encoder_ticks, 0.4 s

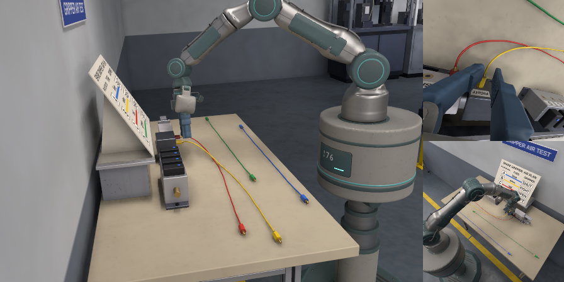R joints 39 52 78 13 56 -33, 556 -368 79, 5 20 -98, 24 95 21, 20. Torso joints 207. Base. Camera 1142 928 554, -44 -83 -33, -87 48 -4
2494,2637,2934,2196,2684,1673,20,207,0,0,2048

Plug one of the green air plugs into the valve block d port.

2460,2561,3083,2182,2638,1507,30,207,0,0,2048
